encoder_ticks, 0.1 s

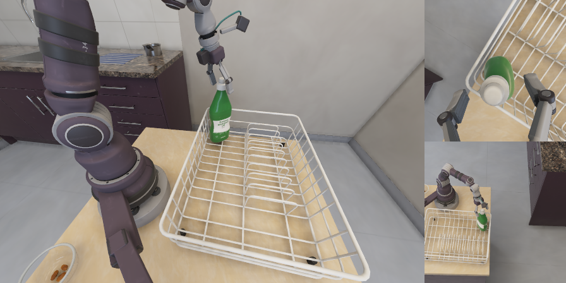R joints 6 15 23 89 19 55 -2, 320 38 229, 34 0 -94, -2 -100 -1, 66. Camera 50 -274 392, 44 58 -68, 80 -61 0
2121,2223,2304,3066,2266,2677,2023,66

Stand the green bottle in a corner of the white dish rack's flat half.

2131,2149,2308,3063,2261,2755,2022,91
